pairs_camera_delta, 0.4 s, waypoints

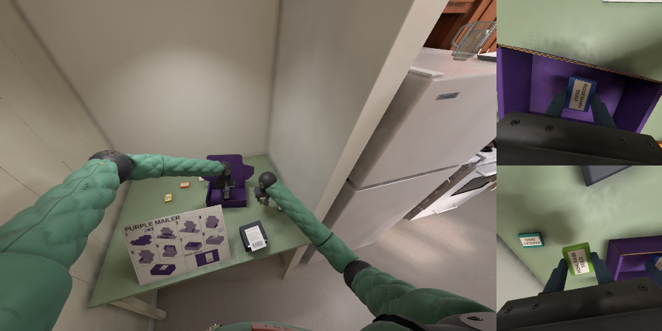R 86 194 969, -4 58 81, -98 14 -14, 44. L -138 184 1058, 0 79 61, -100 3 -3, 44. Base. Head -5 41. Camera 914, 0 -74 -67

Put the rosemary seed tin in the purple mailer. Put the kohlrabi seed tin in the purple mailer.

R: position x=-24 y=-25 z=+15 rotation rx=+1.2 ry=+6.5 rz=+6.2 grip=-10 | L: position x=-1 y=+33 z=+27 rotation rx=+0.3 ry=+0.2 rz=+0.1 grip=-10 | base forward=+0 left=+0 turn_left=+0.0
